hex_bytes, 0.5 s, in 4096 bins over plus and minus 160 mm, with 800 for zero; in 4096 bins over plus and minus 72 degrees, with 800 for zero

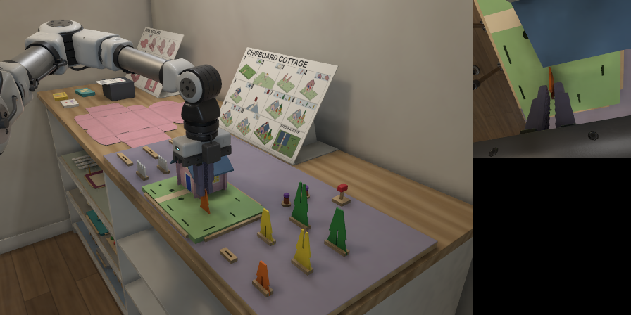R -71 399 716, 0 100 0, 81 0 58, 9. Base. Camera 481, 0 42 91, 100 1 0

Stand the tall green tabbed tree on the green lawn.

577A7D5CC7FD80080CCC9800800800
